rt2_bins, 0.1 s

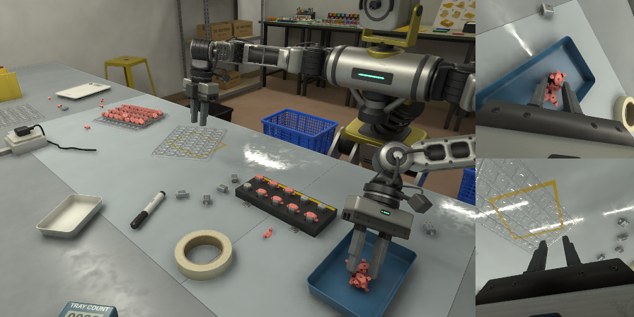R 447 -378 110, 18 0 -98, 0 100 0, 31. L 593 228 28, 63 14 -76, 57 -75 33, 30. Base. Camera 1046 352 486, -64 -60 -48, -68 73 -2

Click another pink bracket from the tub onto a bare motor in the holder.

0 128 128 128 128 128 128 184 129 128 128 128 128 128 255 128 128 128
